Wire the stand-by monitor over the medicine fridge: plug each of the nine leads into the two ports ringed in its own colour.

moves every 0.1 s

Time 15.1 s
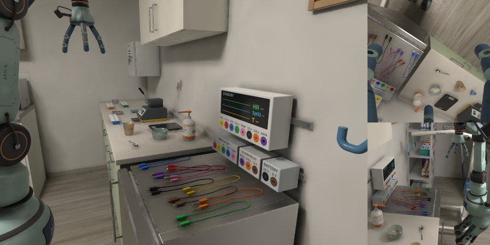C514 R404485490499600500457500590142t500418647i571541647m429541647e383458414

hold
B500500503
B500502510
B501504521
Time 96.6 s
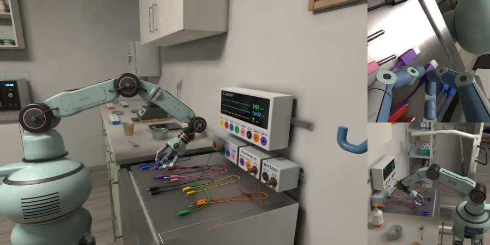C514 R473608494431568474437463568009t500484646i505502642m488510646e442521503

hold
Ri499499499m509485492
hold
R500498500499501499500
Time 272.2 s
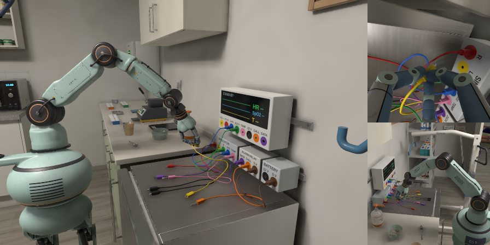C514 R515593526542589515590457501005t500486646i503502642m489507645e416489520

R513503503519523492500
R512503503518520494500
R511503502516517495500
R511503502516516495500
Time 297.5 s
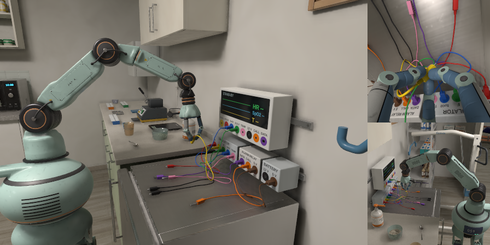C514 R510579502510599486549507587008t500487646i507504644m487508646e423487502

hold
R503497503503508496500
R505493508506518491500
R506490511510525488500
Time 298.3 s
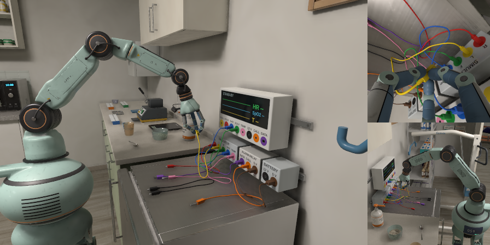C514 R515572511532595500588470538008t500487646i506504644m487508646e416481502

R509489513518530489500t500507497i496498498m508492496
R509489513520529489500t500508497i496498498m509492495
R509488514521528490500t500509496i496498498m510491494
R510489513522528492500i497498498m511491493
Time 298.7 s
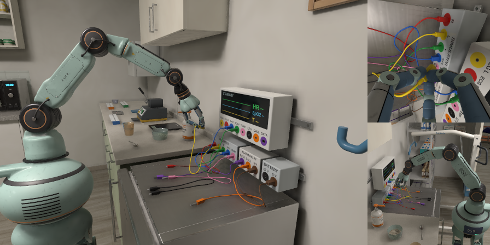C514 R520567517548587510587454486005t500487646i503502642m488508646e412477502

R511490514524527492500t500509495
R512492514525525493500m510490493
R514493513525523493500
R518498512521518493500
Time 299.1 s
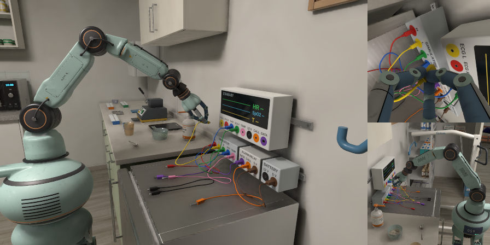C514 R526563523562576519568459439004t500487646i503502642m488508646e411476502

R522503510516513494500
R520507506510507496500
R516507502
R509504500501500499500
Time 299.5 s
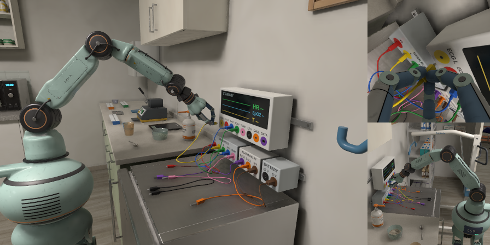C514 R534566525567571522560464429004t500487646i503502642m488508646e416480503

R503501500
hold
Rt500509496i499498500m510489493
hold
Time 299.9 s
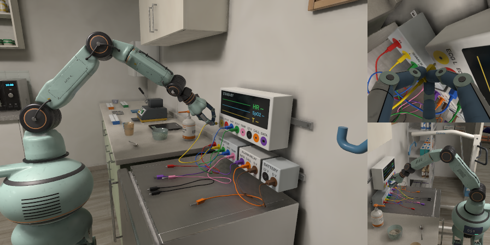C514 R535566525568570522560464429004t500487646i503502642m488508646e416481503

hold
hold
hold
hold
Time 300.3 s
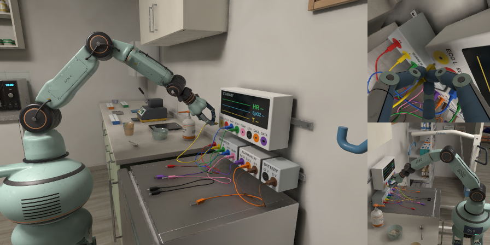C514 R535566525568570522560464429004t500487646i503502642m488507646e416481503

hold
hold
R503500502501499498500
R506500503502499496500t500510495i500499499m510488492
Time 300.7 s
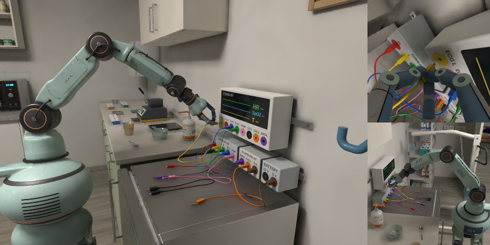C514 R535566525569569523560464429004t500487646i503502642m488507646e417481503

R508500503503499496500
R508499502502499496500
R506500501501499497500
R504501500
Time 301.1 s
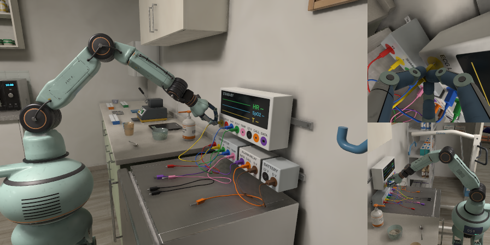C514 R538566526572565526559463429004t500487646i503502642m488507646e418483502

R503502500
R503502500
R503500501
Ri501500501m509489493
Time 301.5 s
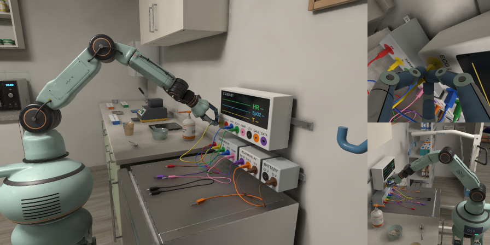C514 R539566526572565526559463429004t500487646i503502641m488507646e419483502

hold
hold
hold
R501500502i499499499m511488492
hold
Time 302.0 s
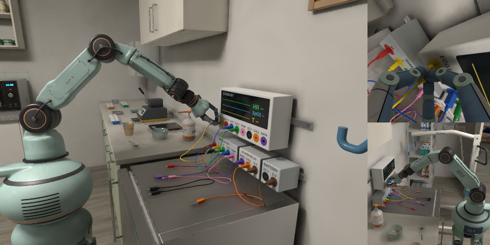C514 R539566526572565526560463429005t500487646i504502642m488507646e419483502

hold
R502500500
R503500499
R503500499
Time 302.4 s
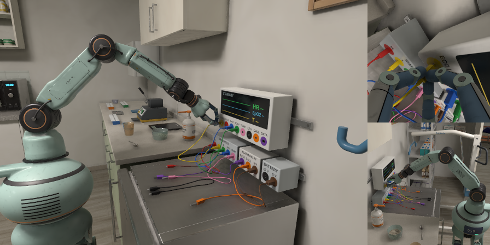C514 R539566526572565526560463429004t500487646i503501641m488507646e419484502

R503500500
R503500502
Ri496498498m512489492
R503500503
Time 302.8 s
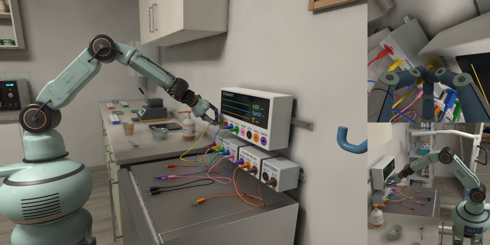C514 R539566526572565526560463429004t500487646i503501641m487506646e419484502

R503501502i498499499m511489492
R503501501
R504501501
hold
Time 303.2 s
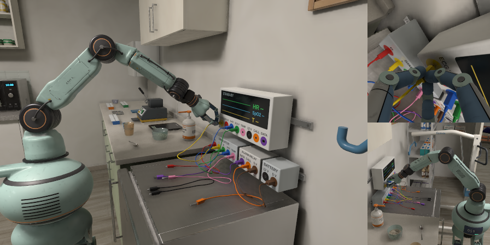C514 R540566527572565526560463429004t500487646i502501641m487506646e420484503

hold
R503501500
hold
Rt499511495m512491493
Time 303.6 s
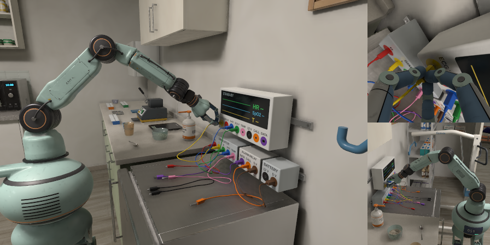C514 R540566527572565526560463429004t500487646i502501641m487506646e420484503

hold
hold
hold
hold
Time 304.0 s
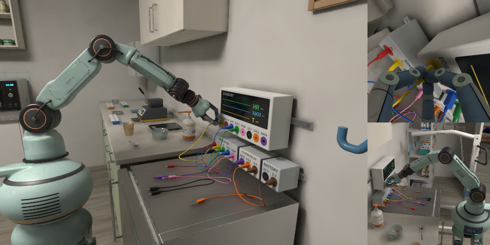C514 R540566527572565526560463429004t500487646i502501641m487506646e420484503

hold
R502500501
R500500500t499510495i498498498m511492494
Rt500503498i499499499m504497498
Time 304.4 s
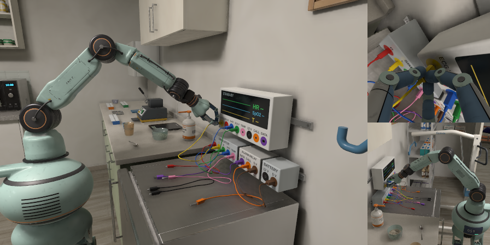C514 R539566527572565526560463429004t500487646i502501641m487506646e419484503

Rt500499500i501500500m499500500
Rt500496500i503502501m497501500
Rt500495500i505503501m496502500
hold
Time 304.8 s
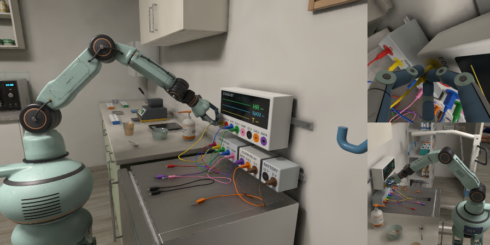C514 R540566527572565526559463429011t500482646i505502641m484508646e419484503

Ri504503501
Ri507504503m500501500
Ri508505504
R499501501501500498500i508505504
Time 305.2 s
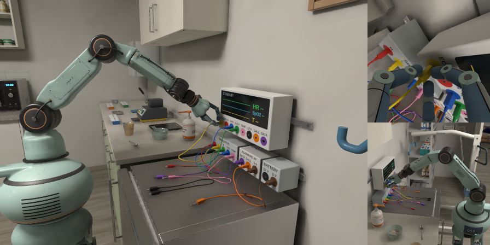C514 R540566527572565526559463429018t500481646i511506644m483509646e419484503

R498502500502499496500
R497502499502499495500
R497502498502500495500i502501501
R497502499502500494500
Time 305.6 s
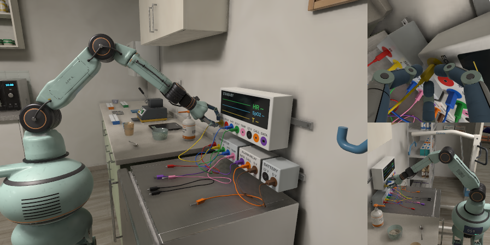C514 R538567526576558528557461428022t500481646i516509646m483509646e419483502

R497503499503499493500
R495504498504499491500
R494505496504499488500
R493506495505499484500
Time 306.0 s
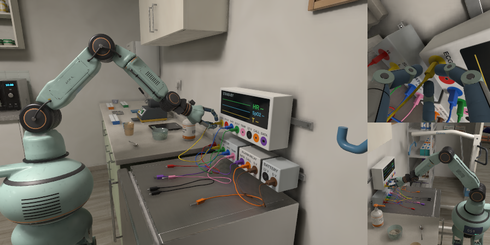C514 R536569525583544533552457426022t500481646i516509647m484509646e419483502

R492507495506499483500t500505500i496498500m504498500
R495505496504500489500
Ri495497500
R500500501500500499500t500505500i495497500m504498500
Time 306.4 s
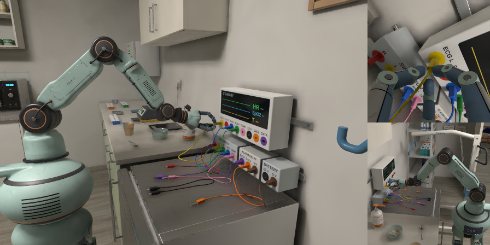C514 R535570524588531534546453424013t500486646i513507647m487508646e422486502

Rt500505500i496497500m504498500
Rt500504500i497498500m504498500
Rt500502499i496498498m503498499
R500500500t500507496i489494494m509495495
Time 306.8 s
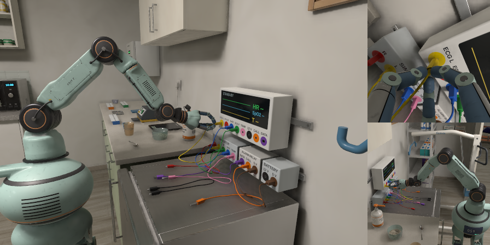C514 R534570524589531534546453424007t500489647i510506647m491506646e422486502

Rt500511495i485491492m512493493
R501497500t500506498i491494496m506497497
R502495500t500507497i489493494m507496496
R504497502t500508496i488493493m508495495
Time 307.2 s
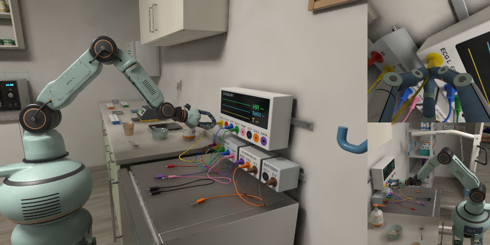C514 R535568524589531534546453424002t500491646i508505647m493505645e421485501

R506499503t500507497i490494494m507495496
R508500503t500506497m506496496
R509501504i491495495m506496497
R510501504t500505498i492495496m505497498
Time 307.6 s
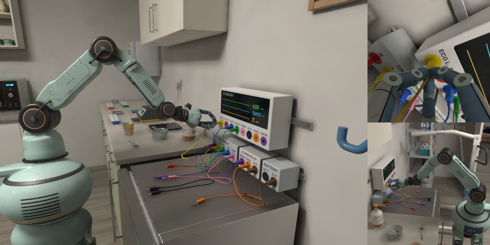C514 R536568524589531534546453424002t500491646i508505646m492504645e422486502

R511501505i492495496
Rt500507497i491495495m507496496
Ri493496496
R507503503t500506497i496498498m508496496
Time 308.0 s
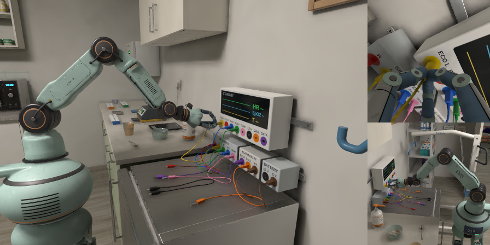C514 R537568525589531534546453424001t500490647i503502643m489505646e422486502

Ri498498499m508497496
Rt500507497i497498499m509497496
Ri496497498m510496495
Rt500508496i495497498m511495495
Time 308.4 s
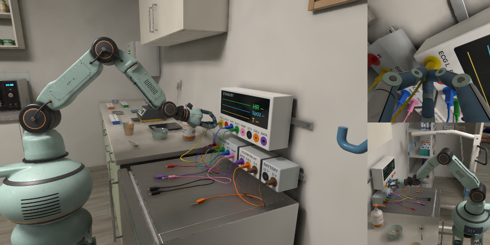C514 R537568525589531534546453424001t500490647i503502643m489505646e422486502

hold
hold
R503500501i496497498m510496495
R501499500
R503499500t500506497i497498499m509496496
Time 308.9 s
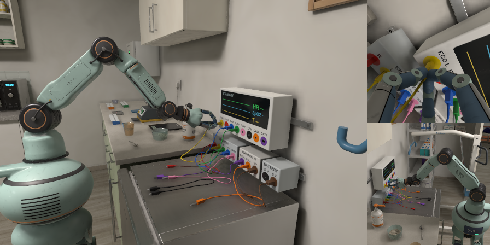C514 R537568525589531534546453424001t500490647i503503644m490505647e422486502

R505499501m508496496
R507500503i498498499m507497496
R509501504t500505498
R510501504i499499500m507497497
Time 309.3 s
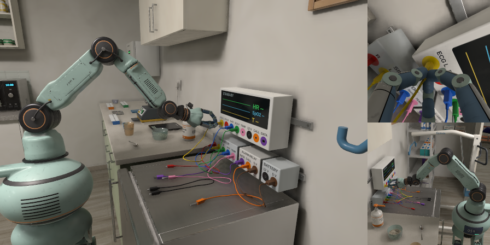C514 R538567525589531534546453424001t500490646i503502644m489505646e422486502

R510502504t500506497i498498499m508496496
hold
R509502504
hold
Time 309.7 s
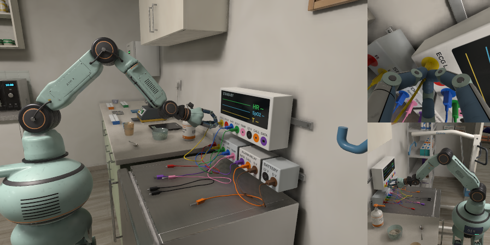C514 R538567525588531534546453425001t500490646i503502643m489505646e422486502

hold
hold
hold
hold
R504501502
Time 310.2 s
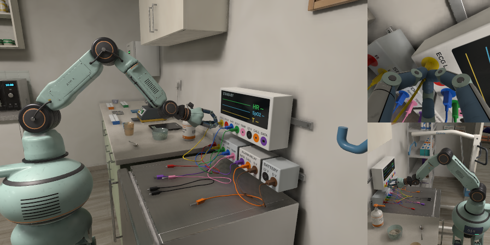C514 R538567525588532534546453425001t500490646i503502643m489505646e422486502

R500501501t500504498i499499500m506498497
R500500501t500501499m502499499
Rt500499500i501500499m499500500
Rt500497500i503501500m497501500
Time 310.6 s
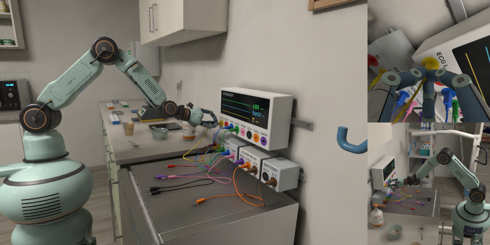C514 R538567525589531534546453424002t500489646i503503644m489506647e422486502

Rt500495500i505502500m495502500
Rt500489500i511506502m491505500
Rt500492500i511506502m491506500
Ri510506502m496503500
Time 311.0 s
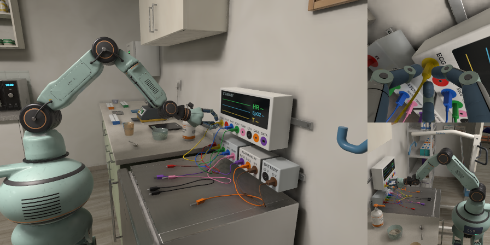C514 R538567525589531534546453425023t500479646i513508645m481511646e422486502

Ri506503502m500501500
hold
R499499499i502501501
R497492498500500501500
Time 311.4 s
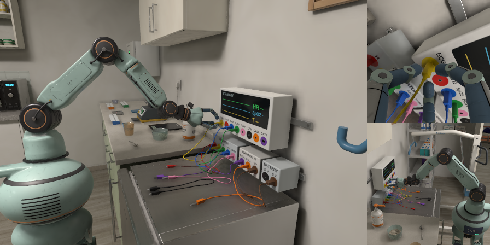C514 R538567525588532534546453424026t500479646i517510646m481511646e422486502

R492484497499500501500
R482480493496498504500
R474482489491496507500
R473490489484493508500
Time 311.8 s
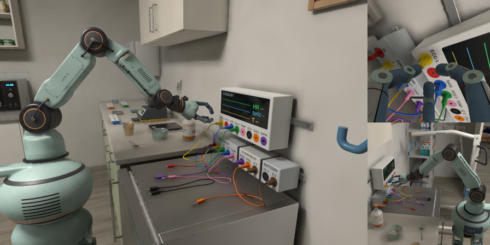C514 R529559522584541535552450431026t500479646i518510646m482511646e413477500

R476500492479490509500
R482506494479488509500
R487507495481488507500
R490507496483489506500
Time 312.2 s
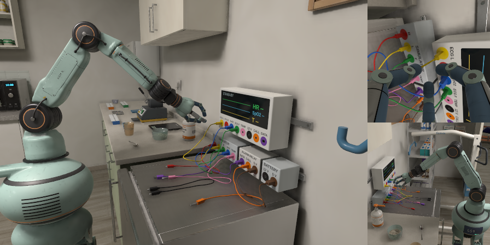C514 R521562519573560533568440459026t500479646i518510646m482511646e407473498

R490508497485489506500
R491508497485488506500
R491509497486487506500
R491509497486486506500
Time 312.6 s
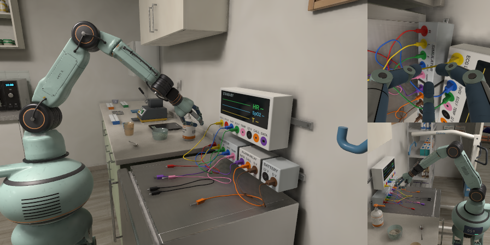C514 R517565518562572532578440485026t500479646i518510646m482511646e406472497

R491510497487486506500
R490512496485482507500
R487514496482477509500
R486515495482474511500
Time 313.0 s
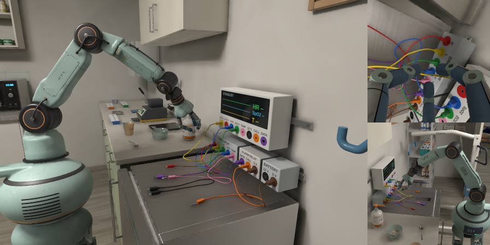C514 R511571517543585529583450523026t500479646i518510646m482511646e409474497

R485516494483472511500
R485517494485469512500
R485517495487469513500
R485518495490468514500
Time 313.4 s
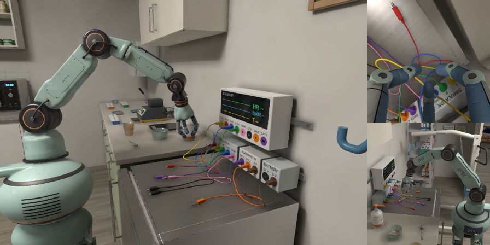C514 R504578514514596523569474567026t500479646i518510646m482511646e416479497

R485518495492468514500
R486517495495469514500
R486516496497471514500
R489514497499477512500
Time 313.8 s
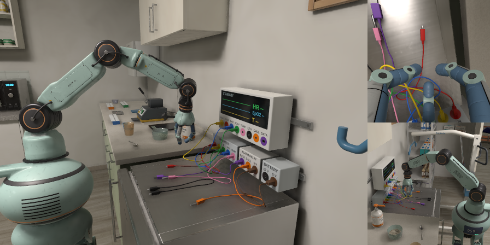C514 R498585512488598517539489591026t500479646i518510646m482511646e426489498

R490512498500480510500
R489513497502478511500
R487517496504474514500
R487522496506472517500
